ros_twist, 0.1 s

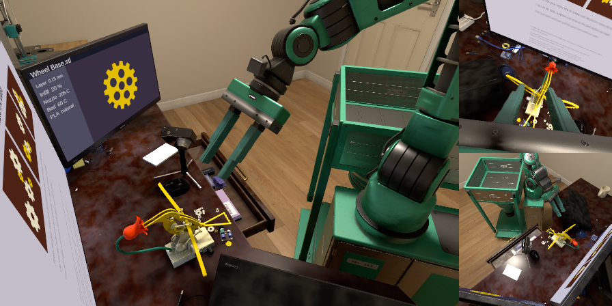R 478 -483 292, 54 -41 -73, -49 -86 13, 45. Camera 879 -319 651, -76 -25 -61, -31 95 -1

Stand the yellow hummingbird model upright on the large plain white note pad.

twist: {linear: {x: 0.071, y: -0.178, z: -0.122}, angular: {x: 0.52, y: 0.34, z: -0.37}}
gripper: {position: 0.045}
